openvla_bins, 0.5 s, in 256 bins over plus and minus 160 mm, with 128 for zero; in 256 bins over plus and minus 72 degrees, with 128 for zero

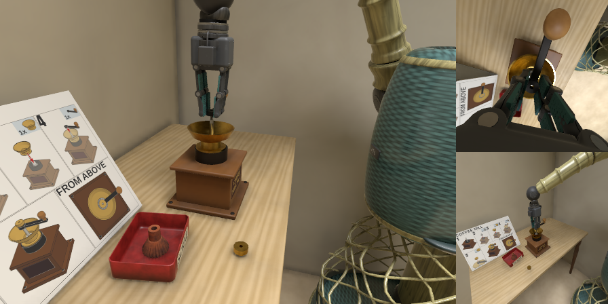R -36 -102 633, -4 92 39, 97 13 -21, 20. Camera 388, 3 -92 -39

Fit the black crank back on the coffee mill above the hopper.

128 137 132 128 128 128 28
